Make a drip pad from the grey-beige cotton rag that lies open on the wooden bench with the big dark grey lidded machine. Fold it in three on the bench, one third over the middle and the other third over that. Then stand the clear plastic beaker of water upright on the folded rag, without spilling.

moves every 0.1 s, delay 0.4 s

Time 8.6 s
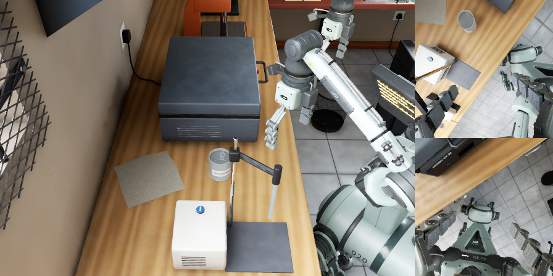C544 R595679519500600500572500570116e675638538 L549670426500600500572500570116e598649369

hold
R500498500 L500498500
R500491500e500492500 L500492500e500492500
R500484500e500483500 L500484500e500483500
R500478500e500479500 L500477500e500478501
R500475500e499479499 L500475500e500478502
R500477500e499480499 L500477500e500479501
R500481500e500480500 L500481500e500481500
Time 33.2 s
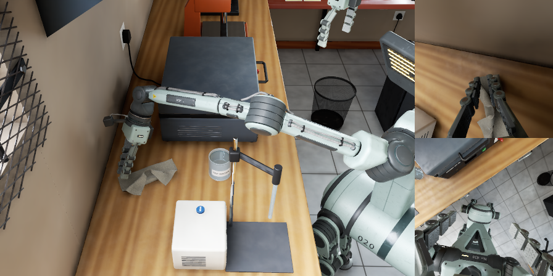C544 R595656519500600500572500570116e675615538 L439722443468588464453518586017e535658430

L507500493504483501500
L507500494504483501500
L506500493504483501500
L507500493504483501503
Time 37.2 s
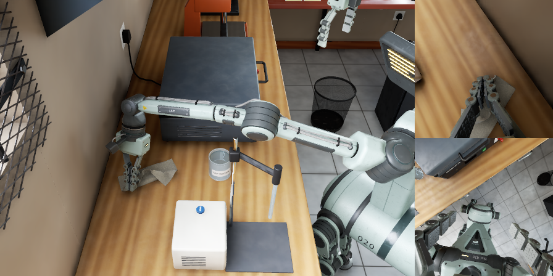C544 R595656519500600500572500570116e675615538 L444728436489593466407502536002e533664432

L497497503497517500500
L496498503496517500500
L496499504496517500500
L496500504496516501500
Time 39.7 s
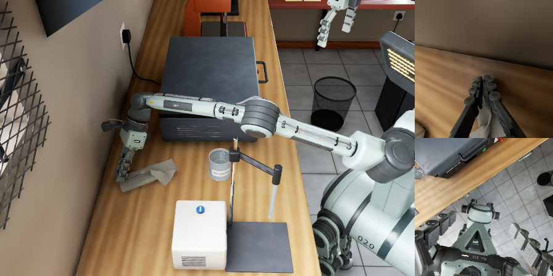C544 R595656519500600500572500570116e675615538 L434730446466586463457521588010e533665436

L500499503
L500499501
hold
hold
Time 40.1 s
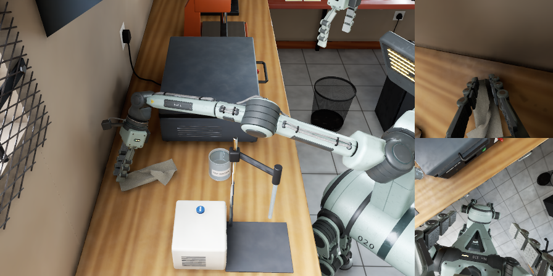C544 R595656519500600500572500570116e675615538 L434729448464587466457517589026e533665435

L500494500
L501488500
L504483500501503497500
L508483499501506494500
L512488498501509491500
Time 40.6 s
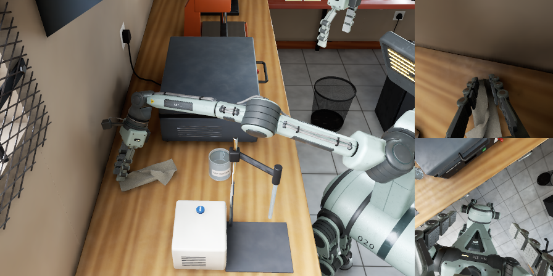C544 R595656519500600500572500570116e675615538 L434729448464587467457515589026e533664435

L516496497501511489500
L517500497502512488500
L518501498502512487500
L518501498502512487500
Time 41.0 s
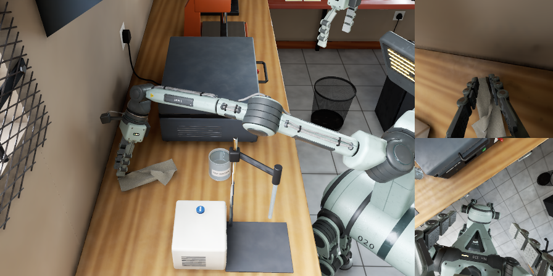C544 R595656519500600500572500570116e675615538 L435722448466589470461516591026e534661433

L517501497502512487500
L517501497502513487500
L517501498501513488500
L518501498502512488500
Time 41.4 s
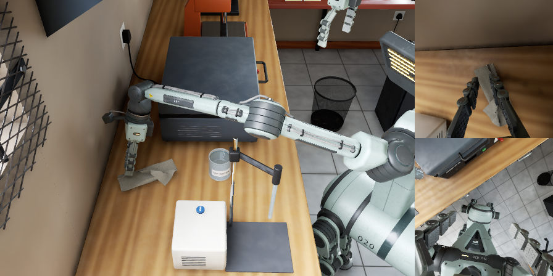C544 R595656519500600500572500570116e675615538 L443721447478595477482519597026e534659427

L518501497502512487500
L517501497501512487500
L517501498501512487500
L518500498502512488500
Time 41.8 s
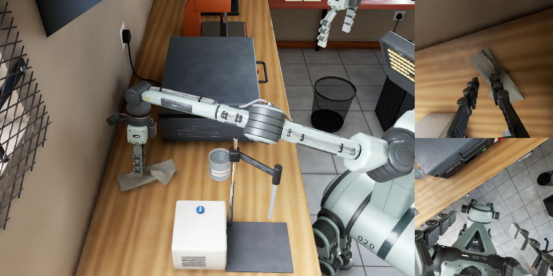C544 R595656519500600500572500570116e675615538 L451721446493598483505517598026e534660424

L518500497502512488500
L517501497501511488500
L515504498501510489500
L511511499501508492500
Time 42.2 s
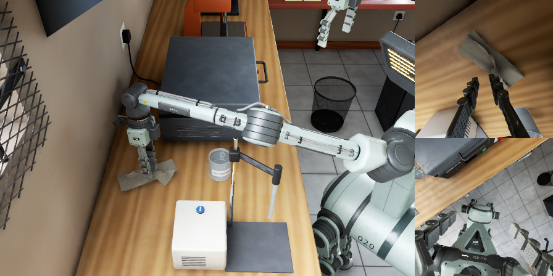C544 R595656519500600500572500570116e675615538 L458722445509599486526511596026e533663425

L506518498501504495500
L502520499
L500518500
L500513500
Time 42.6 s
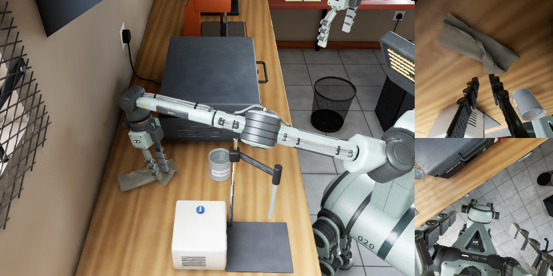C544 R595656519500600500572500570116e675615538 L466722444524596486544502590026e532665425

L500509500
hold
hold
hold
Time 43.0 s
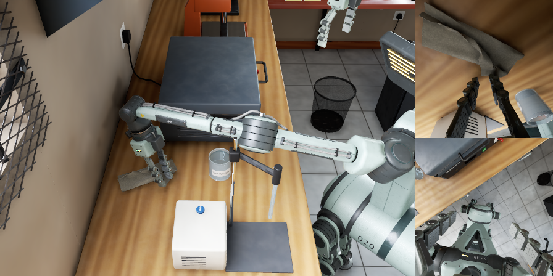C544 R595656519500600500572500570116e675615538 L467731444528595486547500588026e531669425

L500503500499501500495
L500503501499501500488
L501504502
L502504503500500500483
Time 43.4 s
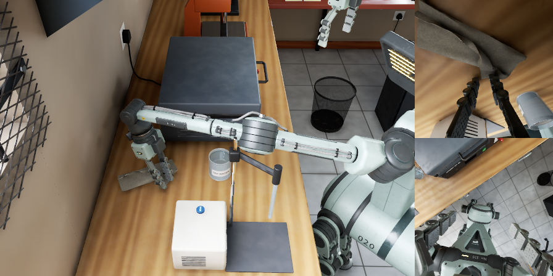C544 R595656519500600500572500570116e675615538 L467732444528595486547499588026e531669424

L502504503
L501504502499499500492
L501504502
L502504503499500500495
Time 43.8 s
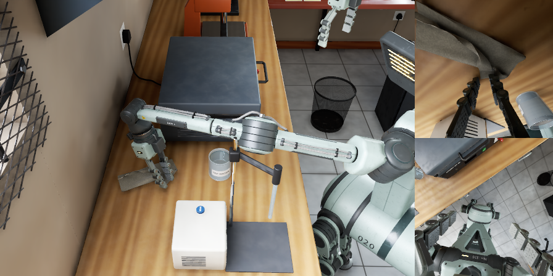C544 R595656519500600500572500570116e675615538 L468732445527595486548499588024e531669425

hold
L501503502500500500500
L501499503500497501500
L501494504500494503500e503488496
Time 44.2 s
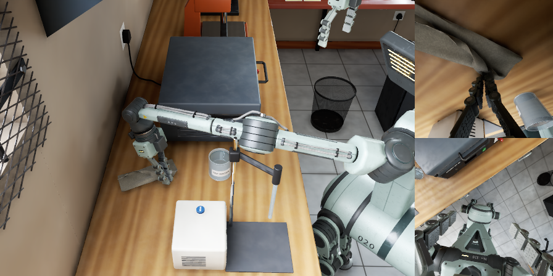C544 R595656519500600500572500570116e675615538 L469732446528595486547500588005e531669424

L501487505499491504500
L501483506499489505500
L501490505499492503500
hold
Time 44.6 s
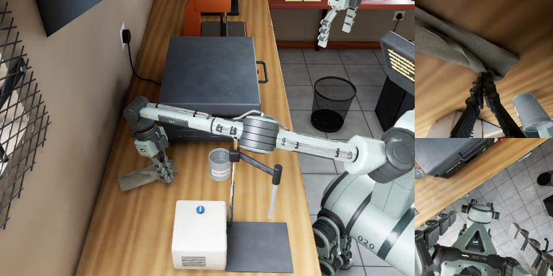C544 R595656519500600500572500570116e675615538 L469732447527595486547500588002e531668424

hold
hold
L501496504499493503500
L501494508498487506500
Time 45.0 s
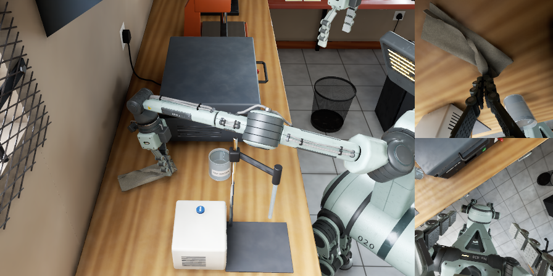C544 R595656519500600500572500570116e675615538 L470727449523597488533504594002e533662422

L502494509497485506500
L502497509497485506500
L501499510497485506500
L501499510496485506500
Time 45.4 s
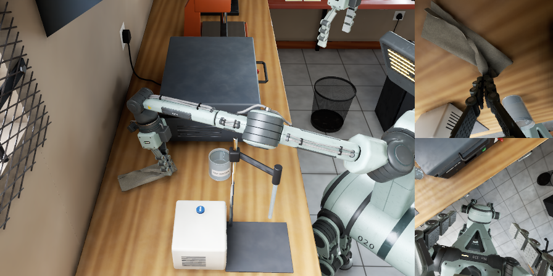C544 R595656519500600500572500570116e675615538 L470727450522597488529505596002e533661422

L501501510495485505500
L502502510495486505500
L502504511494486505500
L502505512494485505500
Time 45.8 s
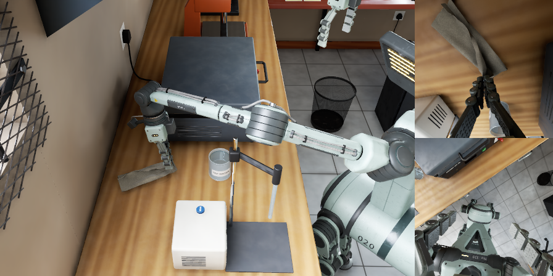C544 R595656519500600500572500570116e675615538 L470725455516598488505511599002e535657421

L502507513495487504500e498505512
L501507511496491502500e497508511
L500507508498495501500
L500507506
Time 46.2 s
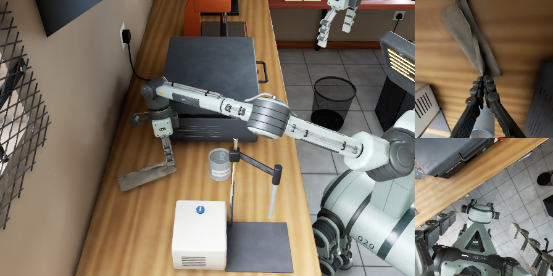C544 R595656519500600500572500570116e675615538 L471726459511598483482519596002e536655425

L501504503500499500500
hold
L500500500
hold
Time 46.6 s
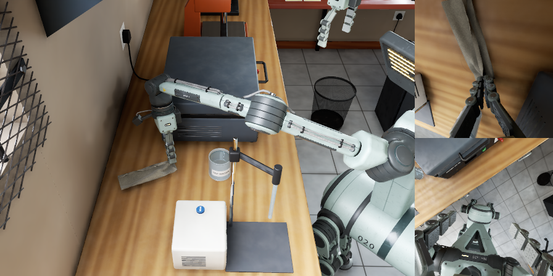C544 R595656519500600500572500570116e675615538 L471729464510597478467524591002e535657430

L500500500500500500511
L500500501499500500500
L499500503499500500524
L498500505
L498499506501500501500
L498499507503500501500
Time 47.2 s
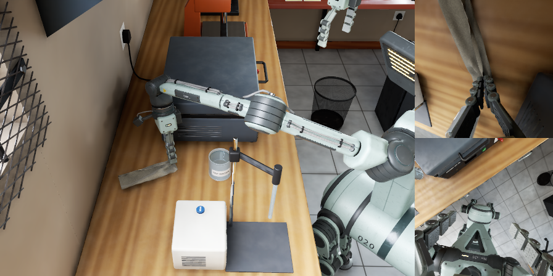C544 R595656519500600500572500570116e675615538 L472730465510597478466524591002e535658431

L497499507505500502500
L498500505504500501500
hold
hold
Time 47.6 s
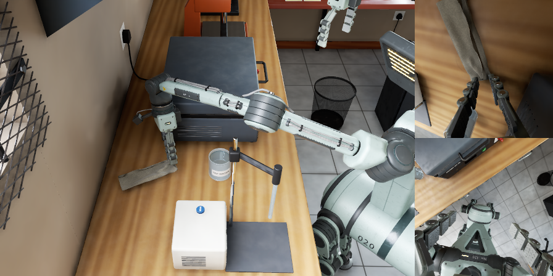C544 R595656519500600500572500570116e675615538 L471730467510597478466524591026e535658433

hold
L497501502503500502500
L494501506506500504500
L495498507507501505500
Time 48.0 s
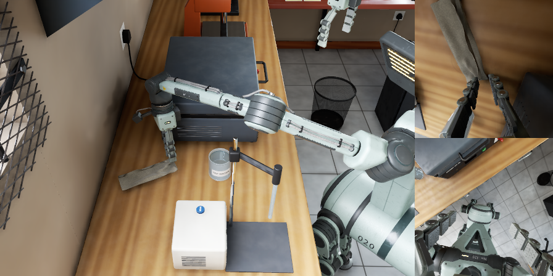C544 R595656519500600500572500570116e675615538 L470730469509598482466519592026e535658432

L497493507507501505500
L498485503505500505500
L497480499502500505500
L497482498501500504500
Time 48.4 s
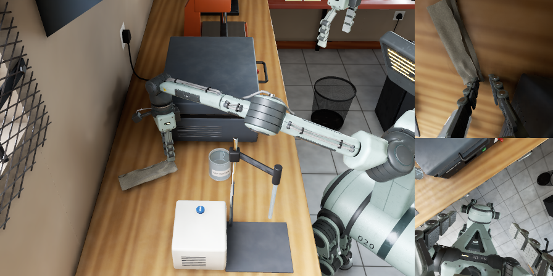C544 R595656519500600500572500570116e675615538 L469730471505599488466513593026e535658430

L498488498501500503500
L499495499
hold
hold
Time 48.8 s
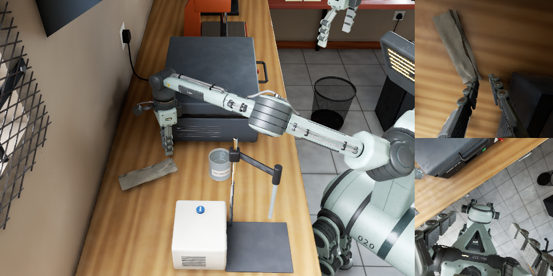C544 R595656519500600500572500570116e675615538 L467723471497600494466504594026e536653424

L500497494498500499503
L501494487496499499510
L502488476493498498500
L503483466490498496519
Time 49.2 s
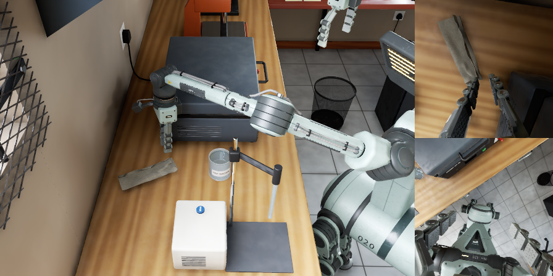C544 R595656519500600500572500570116e675615538 L467721471495600495465503594026e537652422

L505479459488497496500
L508477455487497496521
L513474456488497496500
L518473459489497496518
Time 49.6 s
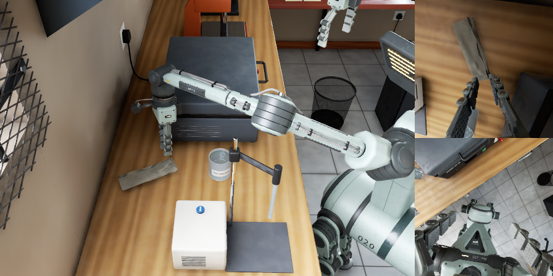C544 R595656519500600500572500570116e675615538 L468717463498599487464512593030e538651422

L525473464491498498500
L532473473495499499516e520479470
L540476487500500501500
L545480501504501503512
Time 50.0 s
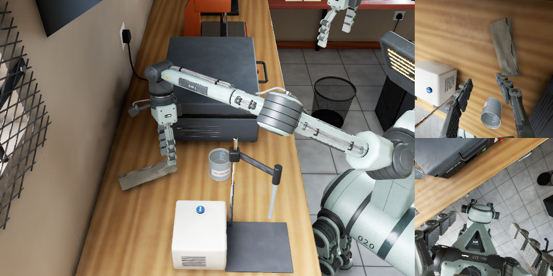C544 R595656519500600500572500570116e675615538 L473706444504595470461530587058e541646417

L546486512507502505500
L546492519509502507511
L544500525509503509500
L541509528509503511508
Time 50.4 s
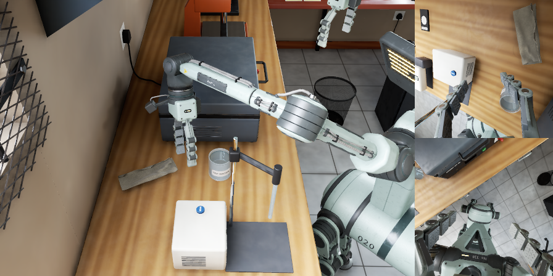C544 R595656519500600500572500570116e675615538 L488696435504594466460532586079e549638403

L532520530508503513500
L521528529506503513500
L512530524503502511500
L506526518502501509500
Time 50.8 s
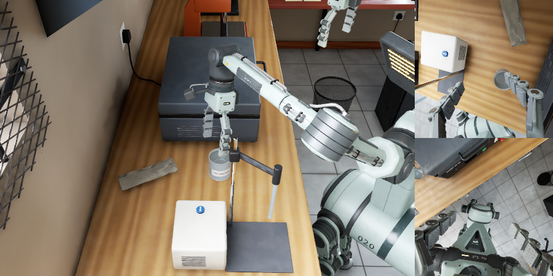C544 R595656519500600500572500570116e675615538 L507694445489597478461516591095e559635388

L503518512502501506500
L501511507501501503500
L501505503501501501500
hold
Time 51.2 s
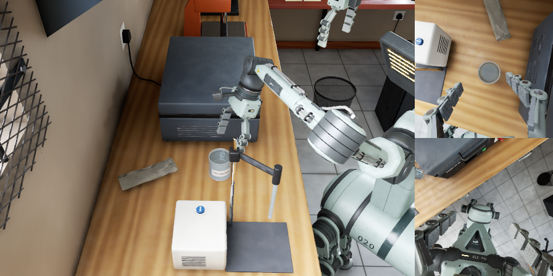C544 R595656519500600500572500570116e675615538 L515705456470594484462503592098e562634385

L500500500
hold
hold
L498504500
